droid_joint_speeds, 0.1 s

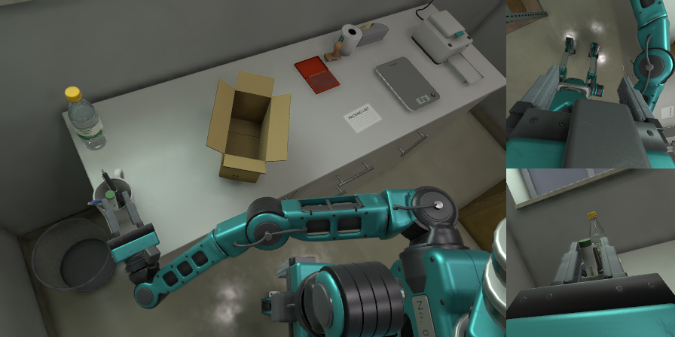R joints 79 1 -136 38 -161 103 131, 657 -278 136, 45 -83 31, -86 -50 -11, 31. L joints 127 5 -85 83 -54 101 -97, 344 -48 355, 0 0 -100, 0 -100 0, 94. Torso joints 141. Camera 489 -23 851, -17 -44 -88, -98 0 18

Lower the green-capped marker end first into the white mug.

[0.30, 0.03, 0.07, 0.59, 0.06, 0.40, -0.06, 0.67, 0.00, -0.01, 0.00, -0.01, 0.00, 0.00, 0.00, 0.00, 0.000]
